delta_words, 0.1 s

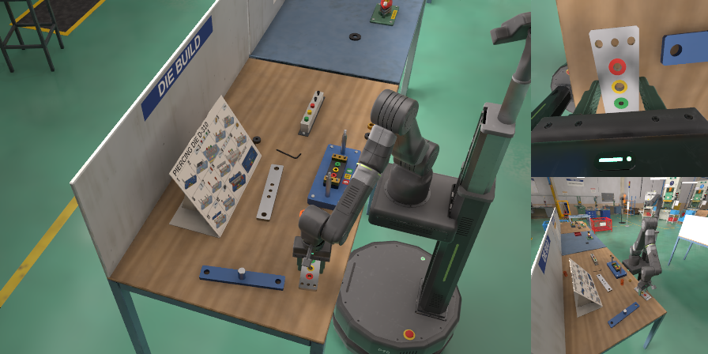R 118 1430 992, -1 100 0, -98 -1 18, 56. Base. Camera 1493, -1 72 70, 100 2 0

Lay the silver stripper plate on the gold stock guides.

R right 13 up 22 away 48 cw 1 close 10 B500500500
